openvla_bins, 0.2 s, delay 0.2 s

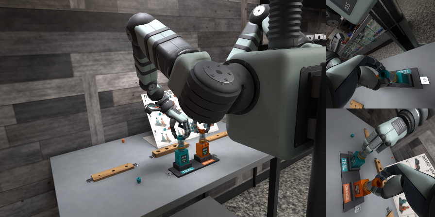R 166 93 879, 6 97 23, -92 -3 38, 21, tips 12 22 104, 20 56 106, 5 57 105, -8 36 47. L 67 112 826, 7 97 23, -92 -2 38, 22, tips 12 -23 104, 20 -57 105, 5 -57 105, -8 -36 47. Base. Camera 451, -7 -97 -24

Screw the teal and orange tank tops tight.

128 128 127 131 185 142 21 128 128 128 128 128 128 128 128 128 128 128 128 128 128 128 132 184 141 21 128 128 128 128 128 128 128 128 128 128 128 128 128 128 128
